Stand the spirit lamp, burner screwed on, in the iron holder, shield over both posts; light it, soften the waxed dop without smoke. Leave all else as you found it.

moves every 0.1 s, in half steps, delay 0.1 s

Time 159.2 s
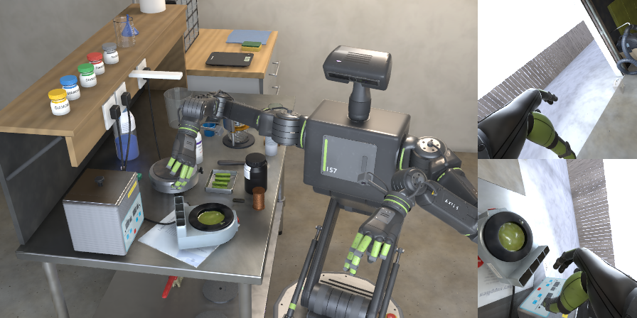C531 R445721590446583487526501403053t515509624i524578625m507576625r490540566l479539560e478706684 L565708478473591467557542570096t515512623i523395624m506393625r490459566l479461560e658715506

R454528580506512513500t500503500m500498500
R454530580507512511500t500510499i499492499m500492499r500500498l500501498e550516538
R454528580508514509500t500502500i500498500m500499500r500499500l500501500e545518530
R452526579506518506500t501513498i500495499m500496499r500500499l500500499
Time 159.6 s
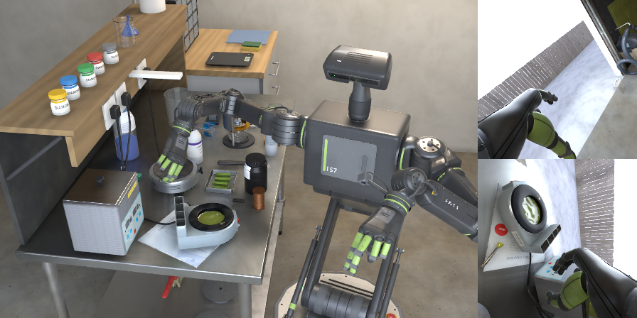C531 R434728610439579497516508402035t515521624i523571625m506571625r490540565l479540559e492710695 L566708479473591467557542570096t515512623i523395624m506393625r490459566l479461560e658715506

R452524581505520504500t500499500i501503500m500504500r500500501l500499501
R452524581504522499500
R450526580503522497500t499494501i500504501m500503501e523508512
R447528575501518496500
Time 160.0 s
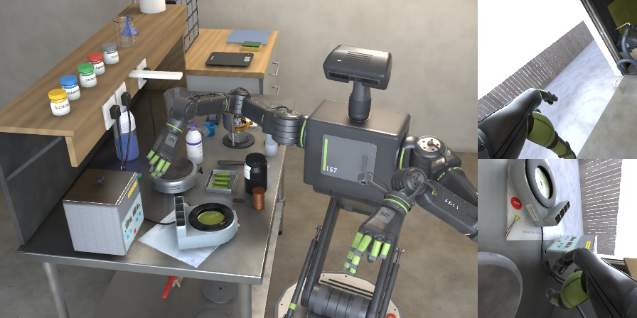C531 R423734628439579509500511401039t515520624i524574625m507574625r490540566l478539559e499711700 L566708479473591467557542570096t515512623i523395624m506393625r490459566l479461560e658715506

R443530574501518496500
R442532571501518492500
R441534569498516489500e491506495
R442532559498514489500e479512487
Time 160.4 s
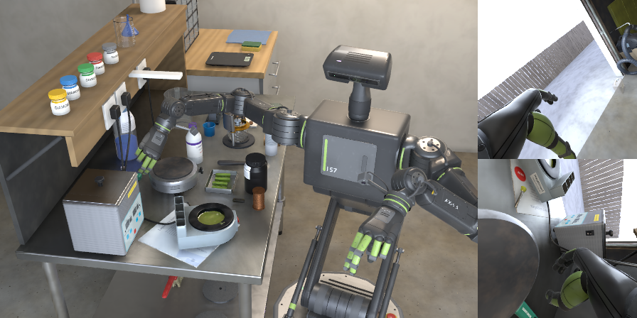C531 R411742644445582515488511401040t515519624i524574626m507574626r490540566l478539559e499712699 L566708479473591467557542570096t515512623i523395624m506393625r490459566l479461560e658715506

R447530550498512489500e477504486
R452528541498510489500e470500482
R454528535498508489500
R456528531498508489500
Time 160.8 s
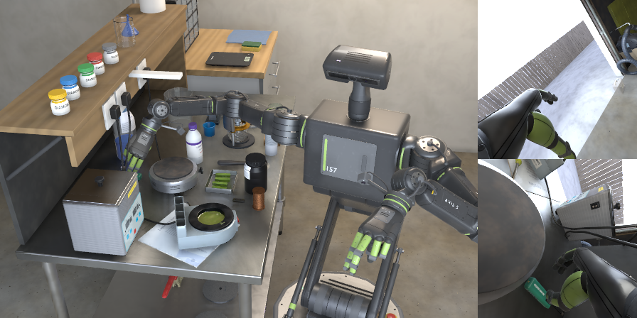C531 R400749654455587517482510402040t515519624i524574626m507574626r490540566l478539559e492713695 L566708479473591467557542570096t515512623i523395624m506393625r490459566l479461560e658715507

R458526530498508489500
R473516518498504493500
hold
hold
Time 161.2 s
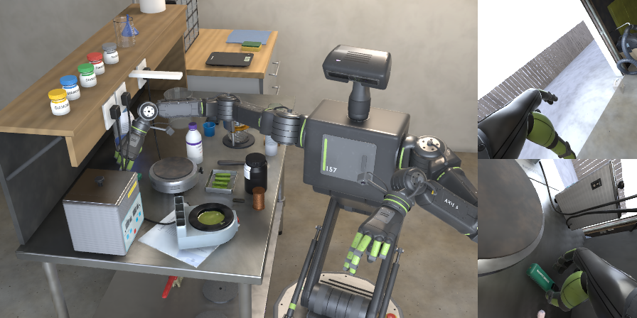C531 R394754658460590517479509403040t515519624i524574626m507574626r490540566l478539559e487712692 L565708479473591467557542570096t515512623i523395624m506393625r490459566l479461560e658715507

hold
hold
hold
hold
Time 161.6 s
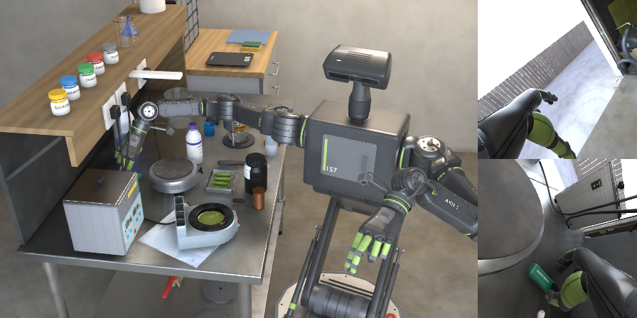C531 R395753658460590517479509403040t515519624i524574626m507574626r490540566l478539559e487712692 L566708479473591467557542570096t515512623i523395624m506393625r490459566l479461560e658715507

hold
hold
hold
hold
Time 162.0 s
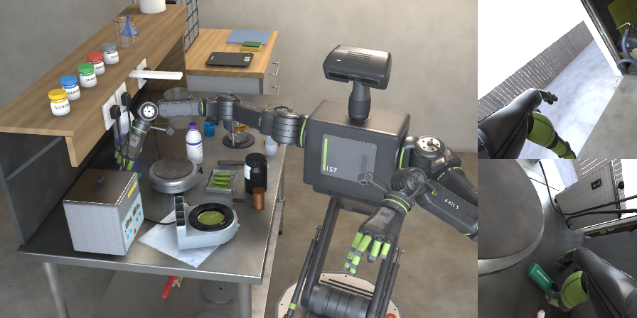C531 R395753658460590517479509403040t515519624i524574626m507574626r490540566l478539559e487712692 L566708479473591467557542570096t515512623i523395624m506393625r490459566l479461560e658715507

hold
hold
hold
hold
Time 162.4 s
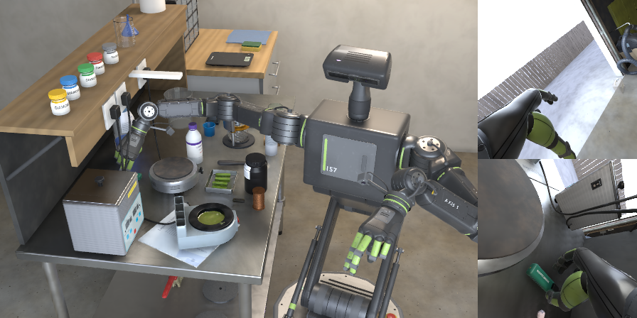C531 R395753658460590517479509403040t515519624i524574626m507574626r490540566l478539559e487712692 L565708479473591467557542570096t515512623i523395624m506393625r490459566l479461560e658715507

hold
hold
hold
hold
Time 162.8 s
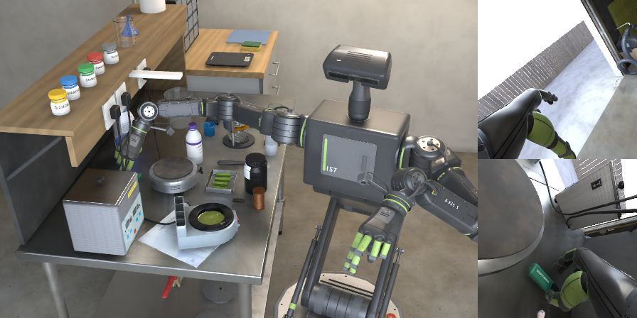C531 R395753658460590517479509403040t515519624i524574626m507574626r490540566l478539559e487712692 L565708479473591467557542570096t515512623i523395624m506393625r490459566l479461560e658715507

hold
hold
hold
hold
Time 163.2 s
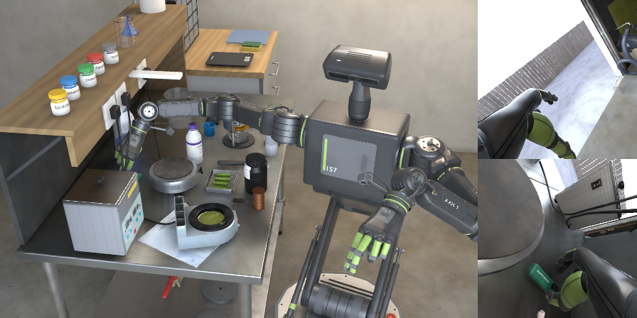C531 R395753658460590517479509403040t515519624i524574626m507574626r490540566l478539559e487712692 L565708479473591467557542570096t515512623i523395624m506393625r490459566l479461560e658715507

hold
hold
hold
hold
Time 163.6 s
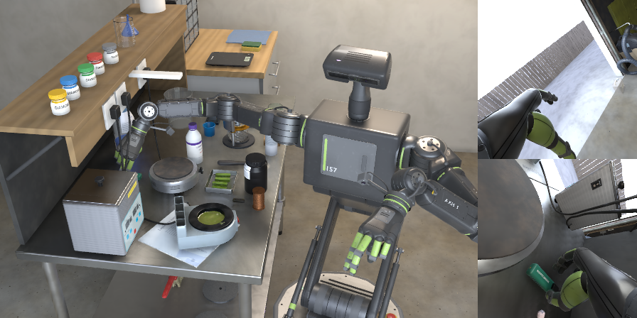C531 R395753658460590517479509403040t515519624i524574626m507574626r490540566l478539559e487712692 L565708479473591467557542570096t515512623i523395624m506393625r490459566l479461560e658715507

hold
hold
hold
hold
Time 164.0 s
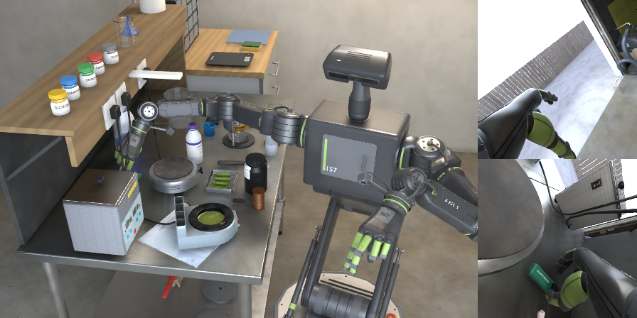C531 R395753658460590517479509403040t515519624i524574626m507574626r490540566l478539559e487712692 L565708479473591467557542570096t515512623i523395624m506393625r490459566l479461560e658715507

hold
hold
hold
hold
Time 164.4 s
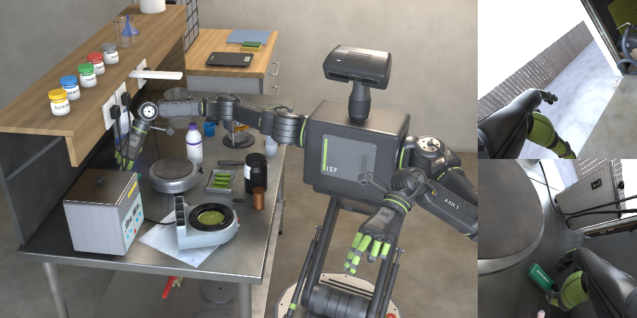C531 R395753658460590517479509403040t515519624i524574626m507574626r490540566l478539559e487712692 L566708479473591467557542570096t515512623i523395624m506393625r490459566l479461560e658715507

hold
hold
hold
hold
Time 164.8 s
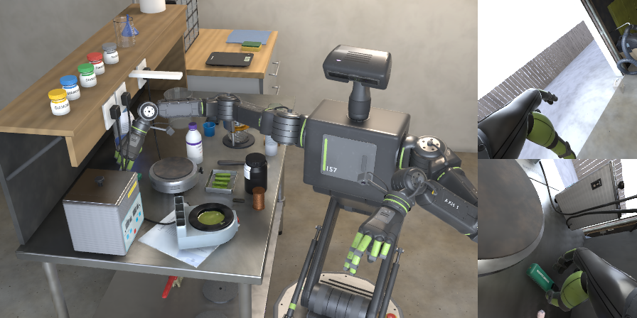C531 R395753658460590517479509403040t515519624i524574626m507574626r490540566l478539559e487712692 L565708479473591467557542570096t515512623i523395624m506393625r490459566l479461560e658715507

hold
hold
hold
hold
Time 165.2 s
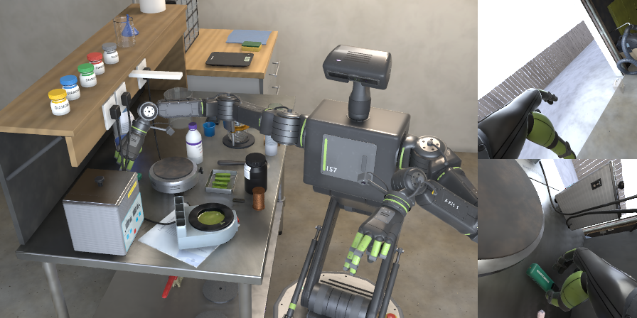C531 R395753658460590517479509403040t515519624i524574626m507574626r490540566l478539559e487712692 L565708479473591467557542570096t515512623i523395624m506393625r490459566l479461560e658715507

hold
hold
hold
hold
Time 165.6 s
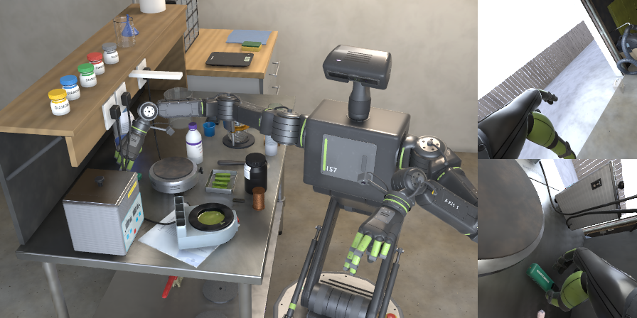C531 R395753658460590517479509403040t515519624i524574626m507574626r490540566l478539559e487712692 L565708479473591467557542570096t515512623i523395624m506393625r490459566l479461560e658715507

hold
hold
hold
hold
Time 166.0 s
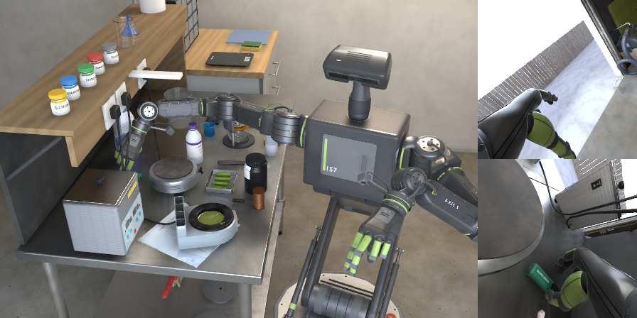C531 R395753658460590517479509403040t515519624i524574626m507574626r490540566l478539559e487712692 L565708479473591467557542570096t515512623i523395624m506393625r490459566l479461560e658715507

hold
hold
hold
hold
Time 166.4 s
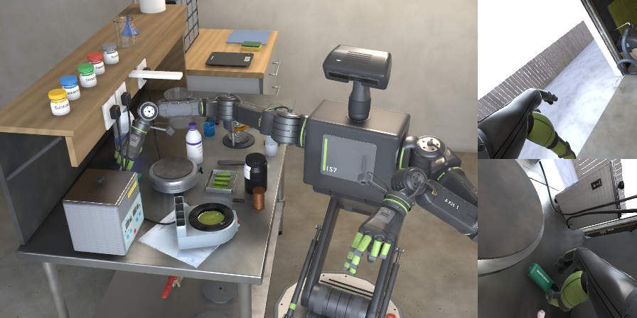C531 R395753658460590517479509403040t515519624i524574626m507574626r490540566l478539559e487712692 L565708479473591467557542570096t515512623i523395624m506393625r490459566l479461560e658715507

hold
hold
hold
hold
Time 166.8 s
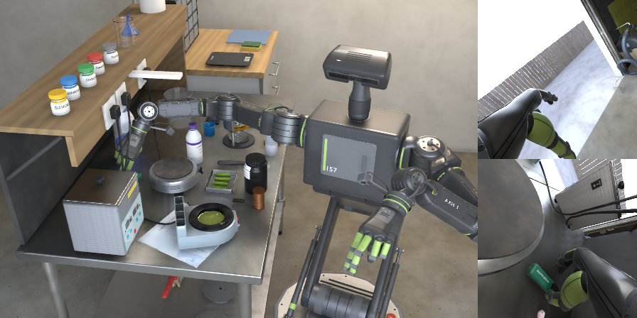C531 R395753658460590517479509403040t515519624i524574626m507574626r490540566l478539559e487712692 L565708479473591467557542570096t515512623i523395624m506393625r490459566l479461560e658715507

hold
hold
hold
hold
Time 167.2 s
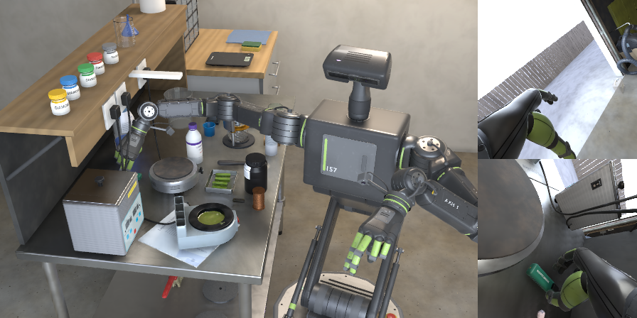C531 R395753658460590517479509403040t515519624i524574626m507574626r490540566l478539559e487712692 L565708479473591467557542570096t515512623i523395624m506393625r490459566l479461560e658715507

hold
hold
hold
hold
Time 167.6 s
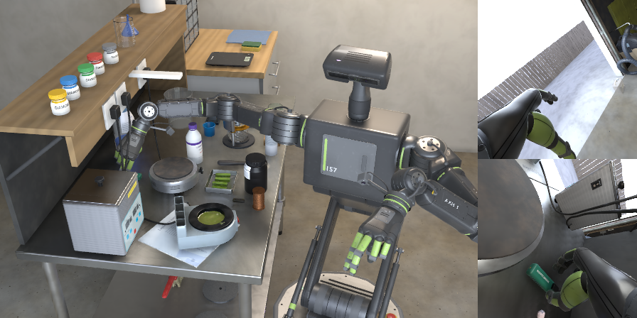C531 R395753658460590517479509403040t515519624i524574626m507574626r490540566l478539559e487712692 L565708479473591467557542570096t515512623i523395624m506393625r490459566l479461560e658715507

hold
hold
hold
hold
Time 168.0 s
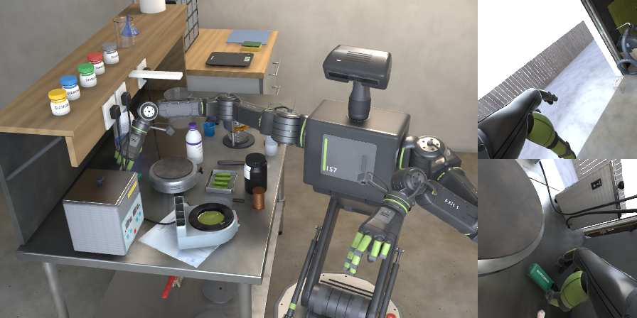C531 R395753658460590517479509403040t515519624i524574626m507574626r490540566l478539559e487712692 L565708479473591467557542570096t515512623i523395624m506393625r490459566l479461560e658715507

hold
hold
hold
hold
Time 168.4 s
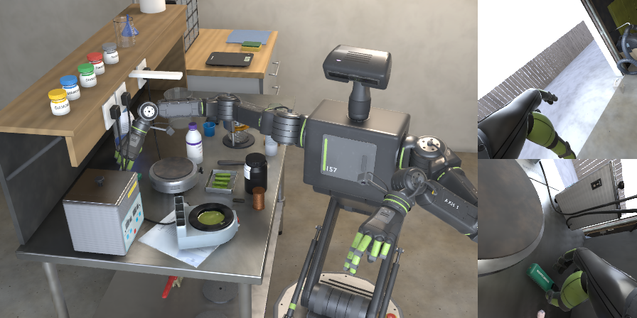C531 R395753658460590517479509403040t515519624i524574626m507574626r490540566l478539559e487712692 L565708479473591467557542570096t515512623i523395624m506393625r490459566l479461560e658715507

hold
hold
hold
hold
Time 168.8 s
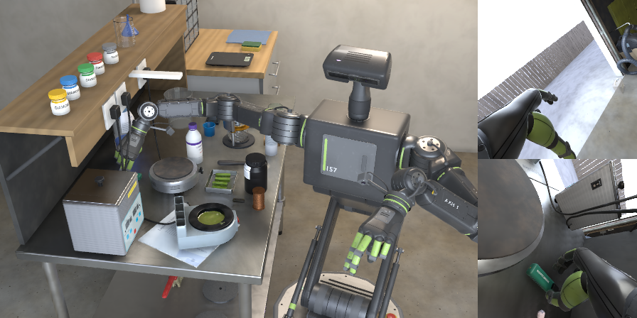C531 R395753658460590517479509403040t515519624i524574626m507574626r490540566l478539559e487712692 L565708479473591467557542570096t515512623i523395624m506393625r490459566l479461560e658715507

hold
hold
hold
hold
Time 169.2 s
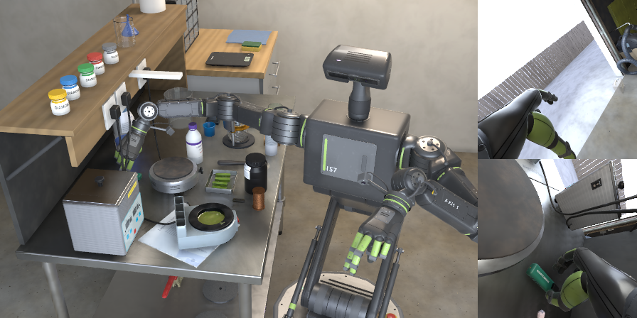C531 R395753658460590517479509403040t515519624i524574626m507574626r490540566l478539559e487712692 L565708479473591467557542570096t515512623i523395624m506393625r490459566l479461560e658715507

hold
hold
hold
hold
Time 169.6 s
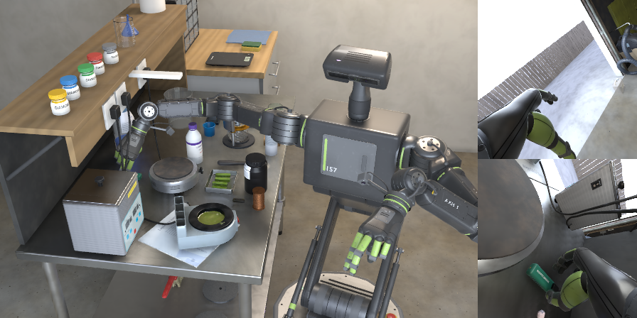C531 R395753658460590517479509403040t515519624i524574626m507574626r490540566l478539559e487712692 L565708479473591467557542570096t515512623i523395624m506393625r490459566l479461560e658715507

hold
hold
hold
hold
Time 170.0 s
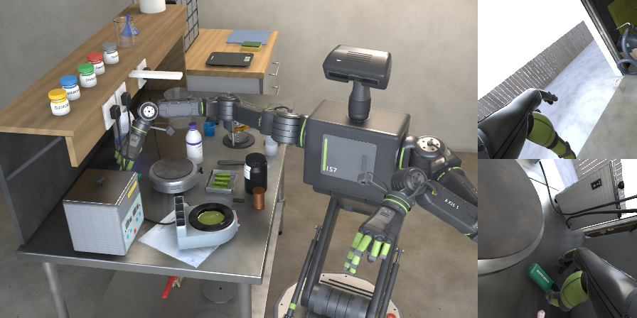C531 R395753658460590517479509403040t515519624i524574626m507574626r490540566l478539559e487712692 L565708479473591467557542570096t515512623i523395624m506393625r490459566l479461560e658715507

hold
Ri499500500m499500500r500498500l501499500
Ri497501500m497494501r500500505l501500496
Rt500501500m498489496r499501506
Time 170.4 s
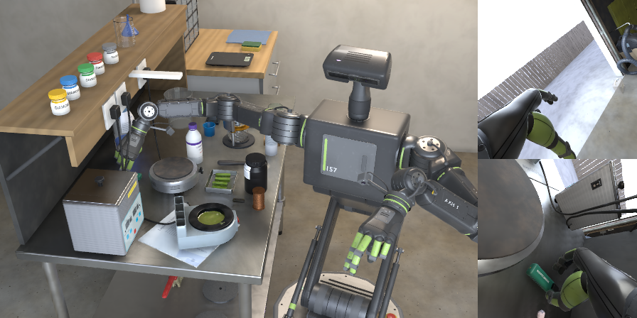C531 R395753658460590517479509403040t515519624i523575626m506574626r490539566l479538559e487712692 L565708479473591467557542570096t515512623i523395624m506393625r490459566l479461560e658715507

Rt500501500m499489496r498501506l500500496
Rm500489496r499502506l500499498
Rm500490495r499502507
Rm501490495r500502507
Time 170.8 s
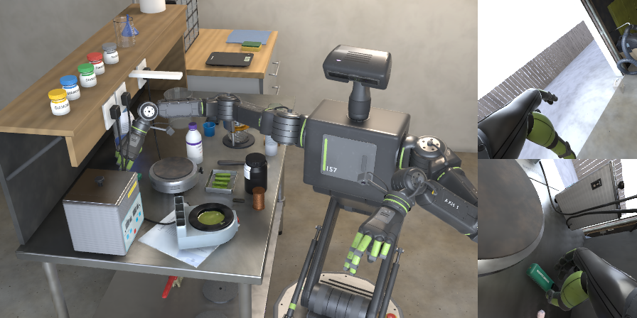C531 R395753658460590517479509403032t515520624i521575626m504559621r489541575l479538555e487712692 L565708479473591467557542570096t515512623i523395624m506393625r490459566l479461560e658715507

Rm501490494r500503507
Rm500491494r500503507
Rm500491493r500504506
Rm500492493r500504506
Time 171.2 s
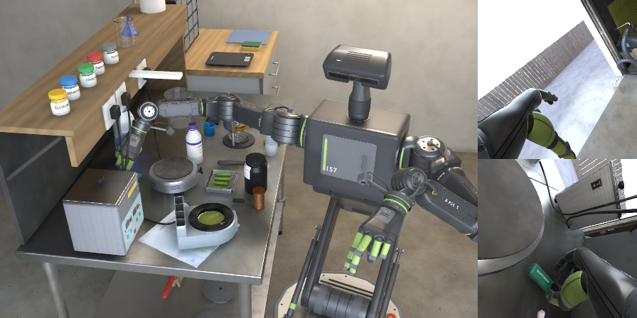C531 R395753658460590517479509403026t515520624i521575626m505546613r489544585l479538554e487712692 L565708479473591467557542570096t515512623i523395624m506393625r490459566l479461560e658715507

Rm501492493r500505506
Rm500493492r500505506
Rm500493492r500506506
Rm500494492r500506506
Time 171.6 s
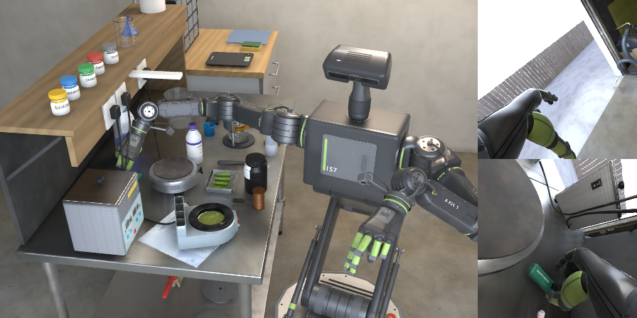C531 R395753658460590517479509403021t515520624i521575626m505536603r489550592l479538554e487712692 L565708479473591467557542570096t515512623i523395624m506393625r490459566l479461560e658715507

Rm500496493r499506505
R501498498m500498495r500504504
Rm500499496r500503504
Rm500500496
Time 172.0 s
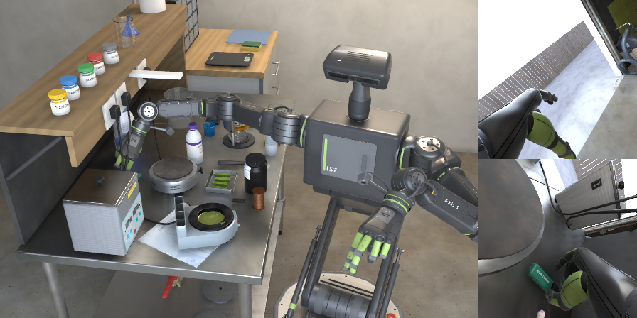C531 R394754658460590517479509403018t515520624i521575626m505531595r488557599l479538554e487712692 L566708479473591467557542570096t515512623i523395624m506393625r490459566l479461560e658715507

Rr500501503
Rm500501497r500501503
Rm500501497r500501503
Rm500501497r500502503
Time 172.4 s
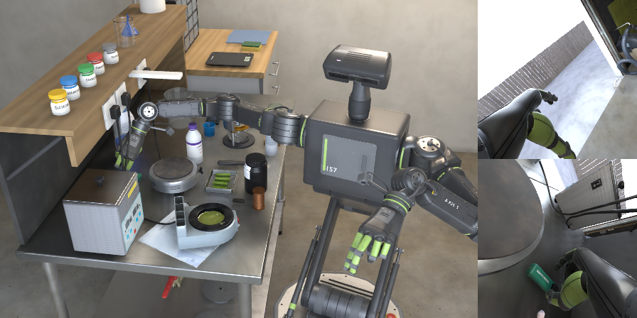C531 R394754658460590517479509403019t515520624i521575626m505532589r488559604l479538554e487712692 L565708479473591467557542570096t515512623i523395624m506393625r490459566l479461560e658715507

Rm500500496r500502503
Rm501501496r500495501
Rm501501496r500502503
Rm500501497r500503503
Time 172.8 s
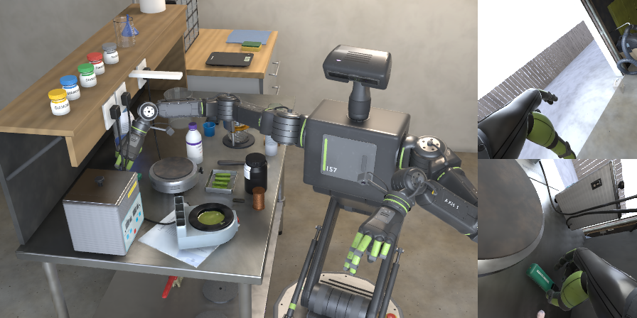C531 R394754658460590517479509403019t515520624i521575626m506533585r488558607l479538554e487712692 L565708479473591467557542570096t515512623i523395624m506393625r490459566l479461560e658715507

Rr500505504
Rr500503503
Rr500503503
Rr500503503
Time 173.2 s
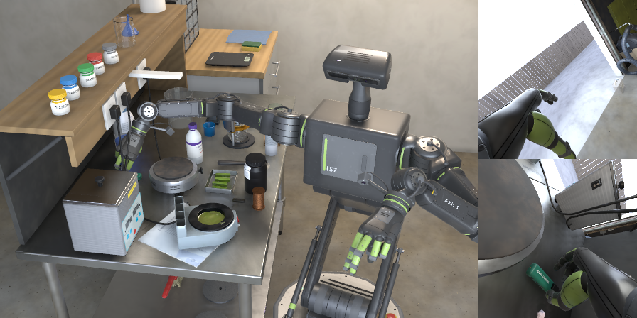C531 R394754658460590517479509403019t515520624i521575626m505533583r488564612l479538554e487712692 L565708479473591467557542570096t515512623i523395624m506393625r490459566l479461560e658715507

Rr500503503
Rr500503503
hold
Rr500503502
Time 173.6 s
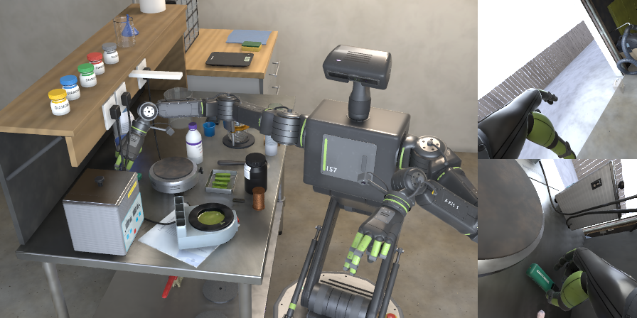C531 R394754658460590517479509403019t515520624i521575626m505533583r488568616l479538554e487712692 L565708479473591467557542570096t515512623i523395624m506393625r490459566l479461560e658715507

Rr499503502
Rr499503502
Rr500502502
Rr500502502
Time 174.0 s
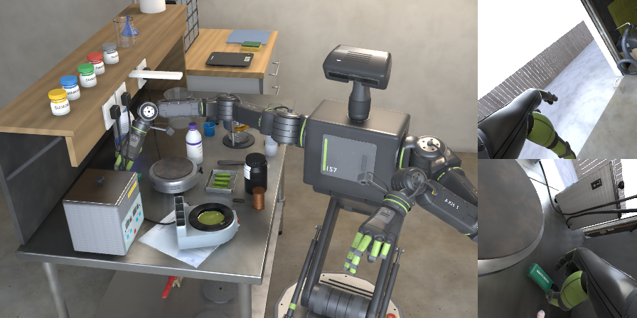C531 R394754658460590517479509403019t515520624i521575626m505533583r487571618l479538554e487712692 L565708479473591467557542570096t515512623i523395624m506393625r490459566l479461560e658715507

Rr500502502
Rr500503502
Rr500503502
hold
